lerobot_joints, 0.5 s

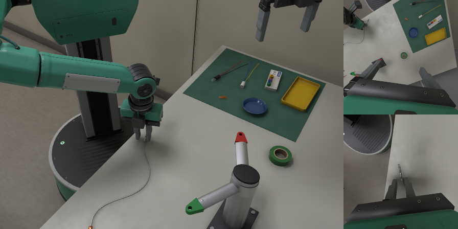R joints 96 8 -113 100 -89 67 -57, 487 56 23, 0 0 -100, 53 85 0, 22. L joints 133 48 -118 84 -63 99 -149, 608 363 386, 0 0 -100, 0 100 0, 110. Torso joints 588. Camera 1154 -124 787, -66 27 -70, 36 93 2
{"right_j1.pos": 95.6, "right_j2.pos": 7.8, "right_j3.pos": -113.5, "right_j4.pos": 100.3, "right_j5.pos": -88.8, "right_j6.pos": 66.6, "right_j7.pos": -56.7, "right_grip.pos": 20, "left_j1.pos": 132.9, "left_j2.pos": 48.0, "left_j3.pos": -117.7, "left_j4.pos": 84.2, "left_j5.pos": -63.5, "left_j6.pos": 98.7, "left_j7.pos": -148.5, "left_grip.pos": 100, "t1.pos": 587.8}

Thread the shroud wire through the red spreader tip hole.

{"right_j1.pos": 95.1, "right_j2.pos": 7.4, "right_j3.pos": -114.5, "right_j4.pos": 99.7, "right_j5.pos": -89.3, "right_j6.pos": 65.5, "right_j7.pos": -56.5, "right_grip.pos": 20, "left_j1.pos": 132.8, "left_j2.pos": 48.1, "left_j3.pos": -117.7, "left_j4.pos": 84.4, "left_j5.pos": -63.5, "left_j6.pos": 98.6, "left_j7.pos": -148.5, "left_grip.pos": 100, "t1.pos": 588.9}
